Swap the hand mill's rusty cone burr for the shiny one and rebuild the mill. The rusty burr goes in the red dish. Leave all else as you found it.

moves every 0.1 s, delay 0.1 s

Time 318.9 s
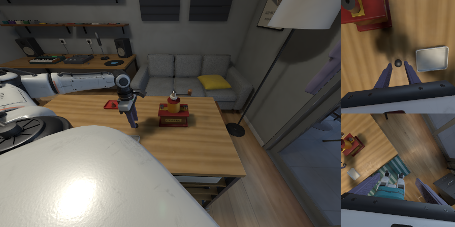C542 R563521274500600500569500427128e573470201 L449619361500600500500500400044e392538313 E547542

hold
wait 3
L500506500
L501512500
L501514500
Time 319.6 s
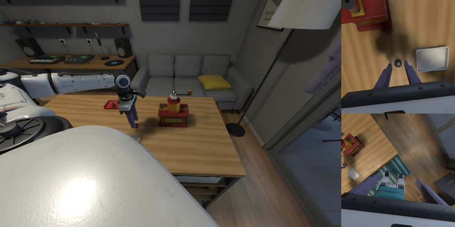C542 R563521274500600500569500427128e573470201 L449621361500600500500500400044e393537314 E547542

L500512500
L500507500
hold
hold
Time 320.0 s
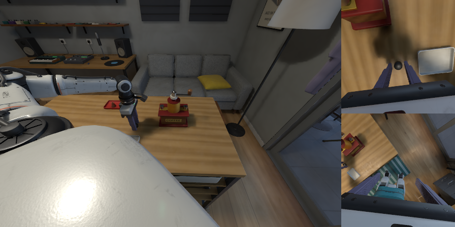C542 R563521274500600500569500427128e573470201 L450625361500600500500500400044e393537315 E547542

L500500499499500500460
L500500499499500500460
L500500500500500500460
hold
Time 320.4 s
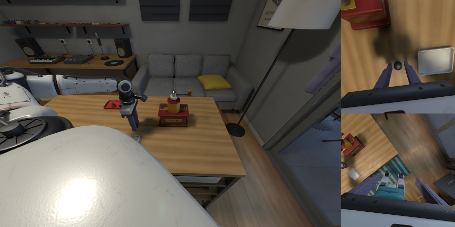C542 R563521274500600500569500427128e573470201 L450625360500600500500500400043e393537315 E547542

L500500500500500500467
hold
hold
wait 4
L500491500
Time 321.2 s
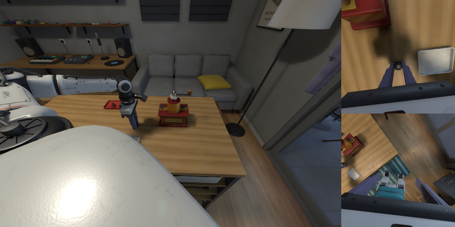C542 R563521274500600500569500427128e573470201 L450625361500600500500500400028e393537315 E547542

L501480501500498500500
L508469502500487500500
L517463504500474500500
L526463507500461500500
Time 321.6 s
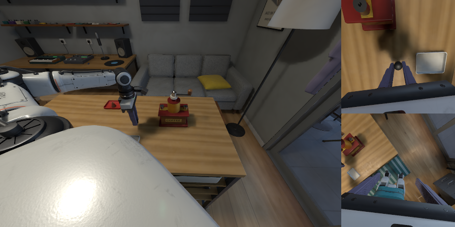C542 R563521274500600500569500427128e573470201 L453612362500600500520500402028e394537316 E547542

L532466509500452500500
L534468509499448500500
L534468508499447500500
L533468509500447500500
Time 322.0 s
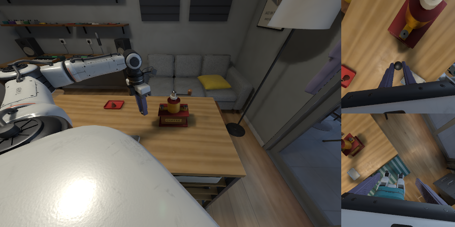C542 R563521274500600500569500427128e573470201 L468598365500600500582500443028e404537326 E547542

L533468509500446500500
L534468509500446500500e531493522
Re501497499 L534468508500447500500e533489520
L534468508501447500500e534488518
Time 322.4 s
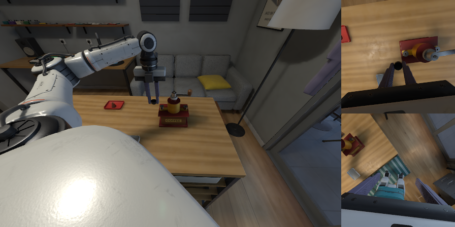C542 R563521274500600500569500427128e573470201 L482584369500600500598500520028e417535337 E547542

L534468509501447500500e535488516
L534468509500446500500e537486514
L533470509500447500500e537484511
L530479508501451500500
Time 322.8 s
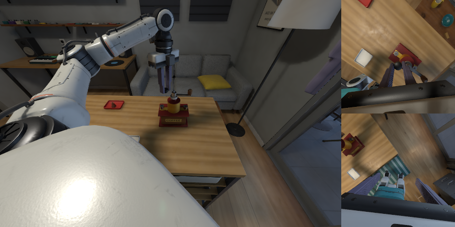C542 R563520274500600500569500427128e572470201 L497569373499600499554501584028e434528343 E547542

L526490507501458500500
L516504504501475499500
L505514502
L499512500
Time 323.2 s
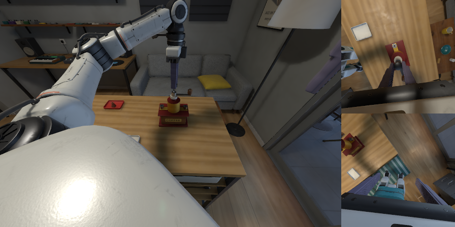C542 R563520274500600500569500428128e572470201 L504569375500600501517499599028e440527345 E547542

hold
hold
hold
hold
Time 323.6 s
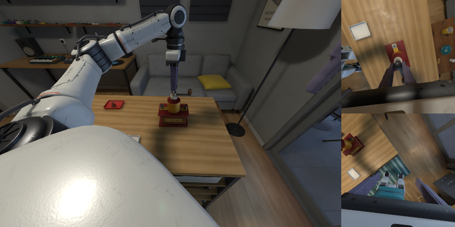C542 R563520274500600500569500427128e572470201 L504570375500600501517499599028e440527345 E547542

hold
L500501500
L501504500
L500506500
L500506500
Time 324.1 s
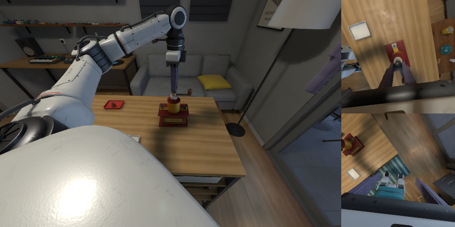C542 R563520274500600500569500427128e572470201 L504572375500600501517499599029e440528345 E547542

L500505500499500500500
hold
hold
hold
L500501500500524501500
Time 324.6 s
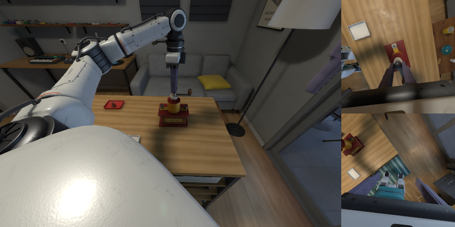C542 R563520274500600500569500427128e573470201 L504573375500600500517500599028e440528345 E547542

L500501500500549501500
L500501500500558500500e499499500
L501501500500558500500
L500501500500558501500
